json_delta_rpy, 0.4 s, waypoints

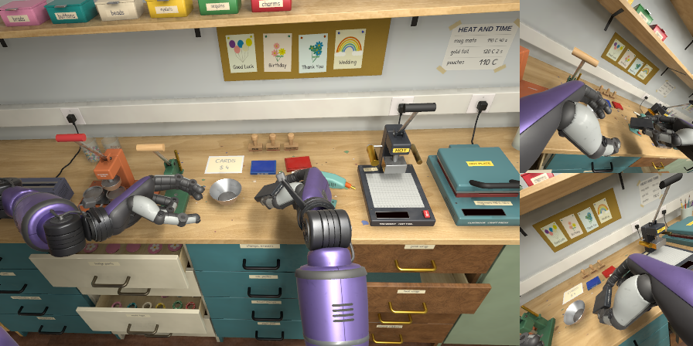R 785 -361 174, 22 81 -55, 95 -31 -6, 31, tips 15 42 216, 29 120 219, 11 79 110, -17 76 97, -39 74 88. L 659 -156 167, 41 -84 -36, -90 -44 0, 76, tips 27 -31 217, 42 -133 219, 11 -133 219, -17 -70 116, -37 -68 104. Camera 103 -662 895, 67 34 -66, 39 -92 -7

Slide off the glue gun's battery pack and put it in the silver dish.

{"right": {"position": {"x": 24.8, "y": 97.6, "z": -25.7}, "rotation": {"roll": -5.9, "pitch": 1.4, "yaw": -4.3}, "grip": 0.09, "thumb": {"thumb_x": 8.9, "thumb_y": 39.4, "thumb_z": -10.3}, "index": {"index_x": 3.6, "index_y": -37.3, "index_z": -12.1}, "middle": {"middle_x": 0.0, "middle_y": -0.5, "middle_z": 0.5}, "ring": {"ring_x": -0.5, "ring_y": -0.4, "ring_z": 0.4}, "little": {"little_x": 0.4, "little_y": -0.1, "little_z": 0.0}}, "left": {"position": {"x": -50.5, "y": 82.9, "z": 4.2}, "rotation": {"roll": -1.6, "pitch": -0.8, "yaw": -1.8}, "thumb": {"thumb_x": 0.0, "thumb_y": -0.1, "thumb_z": 0.0}, "index": {"index_x": -0.3, "index_y": 0.3, "index_z": 0.0}, "ring": {"ring_x": -0.1, "ring_y": 0.0, "ring_z": -0.6}, "little": {"little_x": 0.4, "little_y": 0.1, "little_z": 0.0}}}
